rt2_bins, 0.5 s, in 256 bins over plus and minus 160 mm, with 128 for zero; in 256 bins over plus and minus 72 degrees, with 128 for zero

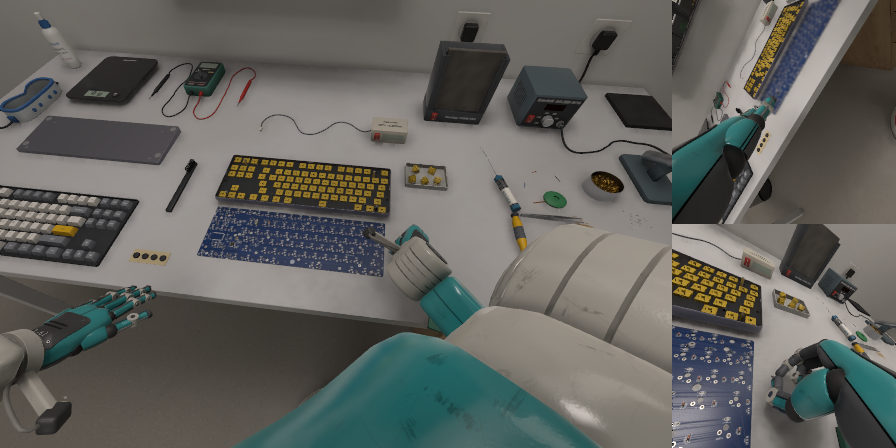R 234 -289 21, 40 4 -92, 19 -98 4, 0, tips 11 25 72, 12 34 73, 5 29 48, -6 27 42, -14 26 38. L 307 117 113, -8 9 -99, -60 79 12, 20, tips 37 -68 49, 18 -95 64, 3 -101 68, -11 -95 64, -26 -79 58. Head -38 56. Camera 96 -43 477, 44 -34 -83, -61 -79 0

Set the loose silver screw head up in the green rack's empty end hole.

0 128 128 130 128 128 128 255 128 128 128 128 128 128 128 128 128 128 128 128 128 128 128 128 128 128 128 128 128 175 128 128 128 128 128 128 128 128 128 128 128 128 128 128 128 128 128
